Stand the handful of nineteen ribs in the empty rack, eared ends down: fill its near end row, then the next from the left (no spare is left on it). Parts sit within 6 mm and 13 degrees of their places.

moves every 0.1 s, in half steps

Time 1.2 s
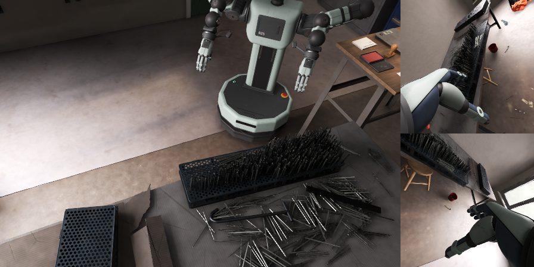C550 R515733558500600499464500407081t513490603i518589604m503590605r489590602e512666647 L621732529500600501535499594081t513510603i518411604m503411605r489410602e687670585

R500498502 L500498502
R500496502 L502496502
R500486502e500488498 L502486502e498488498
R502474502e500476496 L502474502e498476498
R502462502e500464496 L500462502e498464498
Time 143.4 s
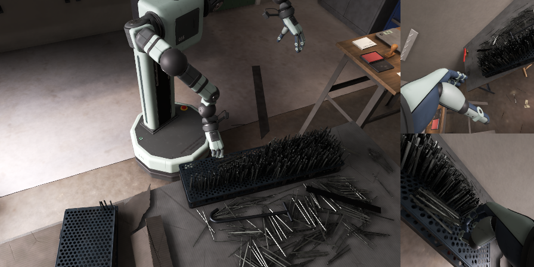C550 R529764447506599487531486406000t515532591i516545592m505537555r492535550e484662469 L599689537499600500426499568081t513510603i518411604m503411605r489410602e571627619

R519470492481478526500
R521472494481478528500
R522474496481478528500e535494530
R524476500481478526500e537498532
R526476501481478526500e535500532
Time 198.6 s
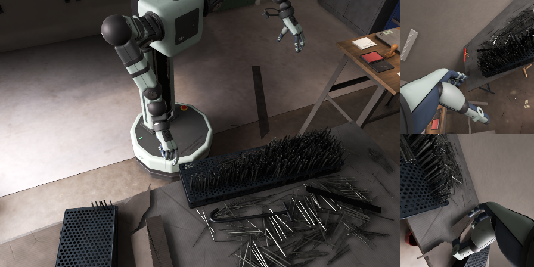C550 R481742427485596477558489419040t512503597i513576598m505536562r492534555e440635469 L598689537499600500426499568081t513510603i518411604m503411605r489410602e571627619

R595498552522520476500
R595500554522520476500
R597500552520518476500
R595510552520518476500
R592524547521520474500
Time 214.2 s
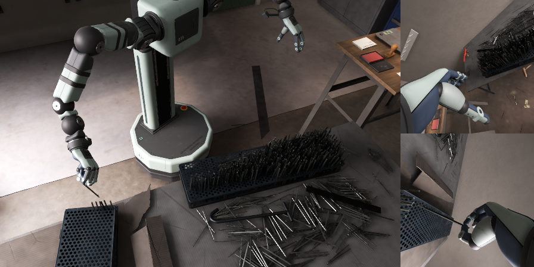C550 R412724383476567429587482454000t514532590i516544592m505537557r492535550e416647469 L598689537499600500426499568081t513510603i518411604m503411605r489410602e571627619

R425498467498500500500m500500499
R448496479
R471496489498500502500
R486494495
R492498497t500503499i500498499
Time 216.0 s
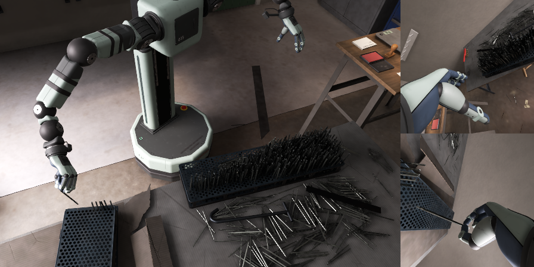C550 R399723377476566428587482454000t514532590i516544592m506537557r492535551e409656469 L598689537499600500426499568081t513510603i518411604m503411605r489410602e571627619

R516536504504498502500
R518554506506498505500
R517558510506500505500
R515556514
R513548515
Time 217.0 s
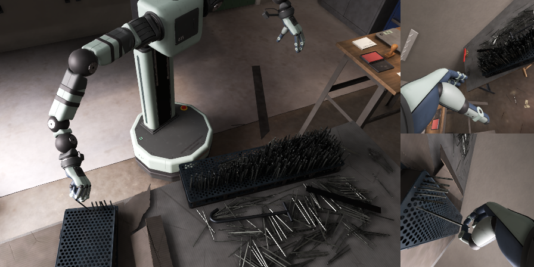C550 R404743380474568431588486454000t514532590i516544592m506537557r492535551e408665468 L598689537499600500426499568081t513510603i518411604m503411605r489410602e571627619

Re496502502
hold
hold
hold
R497500506500498500500
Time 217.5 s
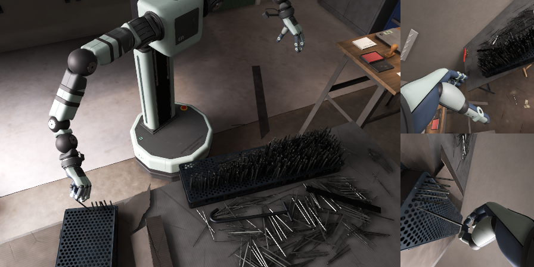C550 R404743380474568431588486454000t514532590i516544592m506537557r492535551e408665468 L598689537499600500426499568081t513510603i518411604m503411605r489410602e571627619

R497502510
R497504508502500500500
R500502504
R500506502
R500510502
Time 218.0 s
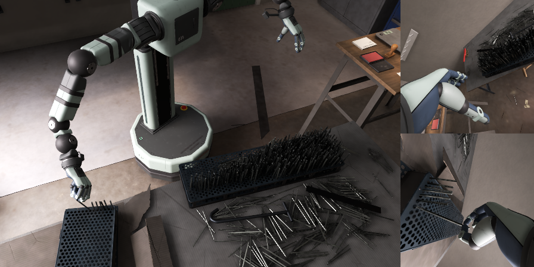C550 R404745381475568432588487454000t514532590i516544592m506537557r492535551e407666468 L598689537499600500426499568081t513510603i518411604m503411605r489410602e571627619

R500510502
R500506504
R500502504
hold
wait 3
R502498502500500502500
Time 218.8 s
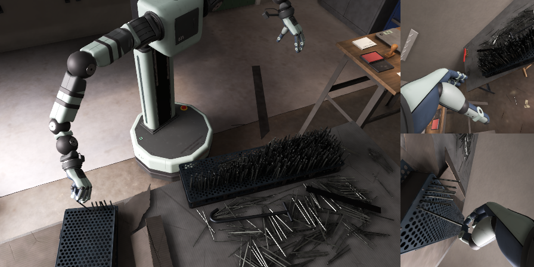C550 R404747381475568432588487454000t514532590i516544592m506537557r492535551e406668468 L598689537499600500426499568081t513510603i518411604m503411605r489410602e571627619

hold
R504496504498500502500
R502496504498500502500
R502496504498500502500
R502498504498500504500
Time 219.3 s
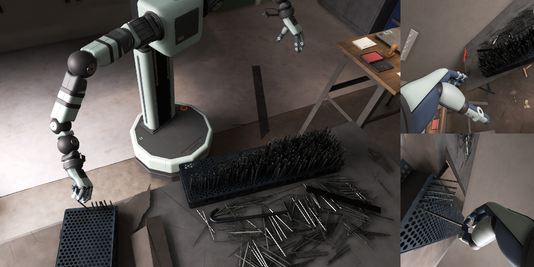C550 R404747381473567431588488454000t514532590i516544592m506537557r492535551e407667468 L598689537499600500426499568081t513510603i518411604m503411605r489410602e571627619

hold
R502498504
R502498504500500502500
R504498504
R504496502498500502500
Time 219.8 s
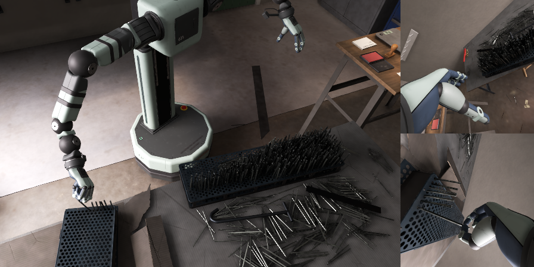C550 R405747382472566431588490455000t514532590i516544592m506537557r492535551e408667467 L598689537499600500426499568081t513510603i518411604m503411605r489410602e571627619

R502496502498500502500
R502498504498500502500
R502498504500500504500
R502498504
R502496504498500502500
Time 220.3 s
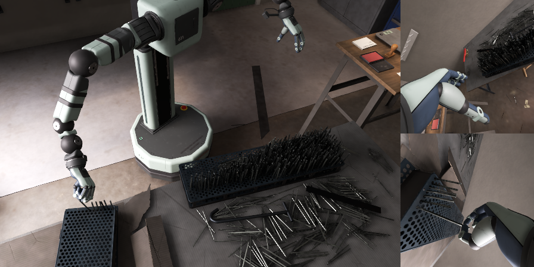C550 R406747382471565430589491455000t514532590i516544592m506537557r492535551e409666467 L598689537499600500426499568081t513510603i518411604m503411605r489410602e571626619

R502498504498500502500
R502498504498500502500
R504498504
R504498504500500502500
hold
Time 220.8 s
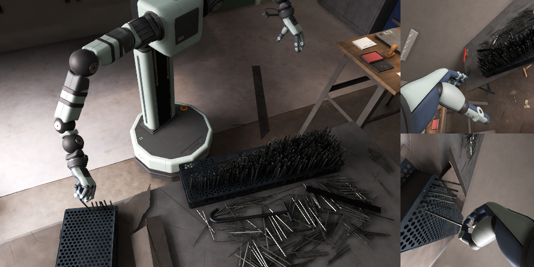C550 R406747382470564429589492455000t514532590i516544592m506537557r492535551e409665467 L598689537499600500426499568081t513510603i518411604m503411605r489410602e571627619

R502500504498500502500
R502506504498500502500
R500512504
R500512504
R500508504
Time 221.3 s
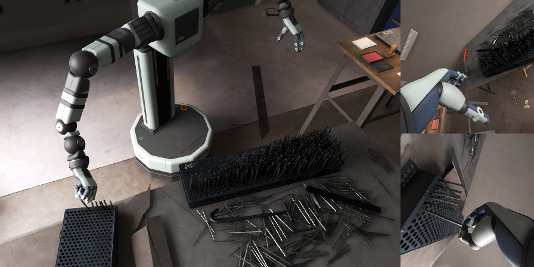C550 R406750383469563429589493455000t514532590i516544592m506537557r492535551e408667467 L598689537499600500426499568081t513510603i518411604m503411605r489410602e571627619

R502504504
hold
hold
R500498502
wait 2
R499502506496500500500
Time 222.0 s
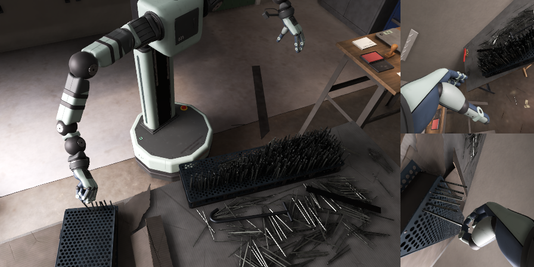C550 R406750383469563428589493455000t514532590i516544592m506537557r492535551e408668467 L598689537499600500426499568081t513510603i518411604m503411605r489410602e571627619

R501506510492500501500
R501510512490500501500
R501508512490500501500
R501508512492500501500
R501508512492500501500
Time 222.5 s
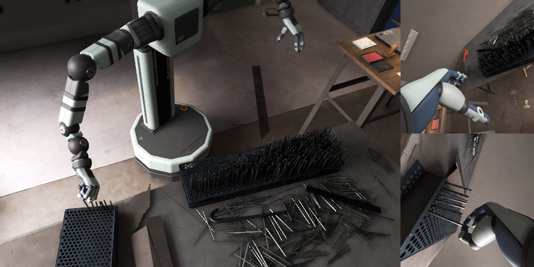C550 R407753385468557424589490455000t514532590i516544592m506537557r492535551e406671468 L598689537499600500426499568081t513510603i518411604m503411605r489410602e571627619

R501508510492500501500
R499506510492500501500
R499502506494500501500
hold
R500496502
hold
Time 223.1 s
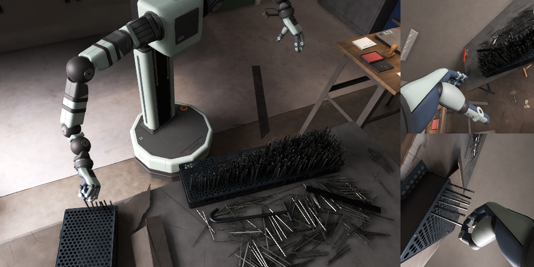C550 R406755386468553421589489456000t514532590i516544592m506537557r492535551e403675470 L598689537499600500426499568081t513510603i518411604m503411605r489410602e571627619

Rt500502499
Rt500501500i500499500
R502498502t500499500i500501500
hold
Rt500498500i500502500
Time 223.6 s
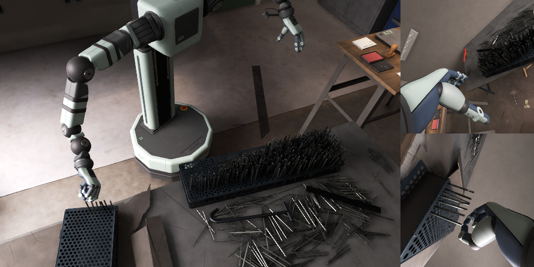C550 R407755386468552421589489456000t514532590i516545592m506537557r492535551e403675470 L598689537499600500426499568081t513510603i518411604m503411605r489410602e571627619

Rt500496500i499505500m500500502r500500502
Rt500493501i499508500m500499503r500499503
Rt500494500i499508499m500499503r500499504
Rm500499503
Ri500502500m500500503r500500502
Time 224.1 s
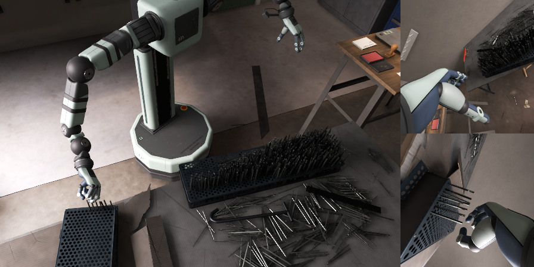C550 R407755386468553421589489456007t514525590i515554591m506536560r492534555e403675470 L598689537499600500426499568081t513510603i518411604m503411605r489410602e571627619

hold
hold
hold
R500494502
R500490502
R500484502
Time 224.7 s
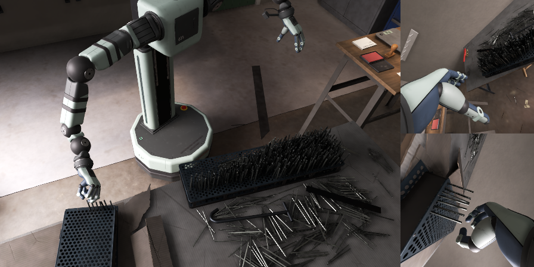C550 R407754386468553421589489456008t514525590i515554592m506536562r492534555e404674469 L598689537499600500426499568081t513510603i518411604m503411605r489410602e571627619

R500480504
R498484504
hold
R500496502
hold
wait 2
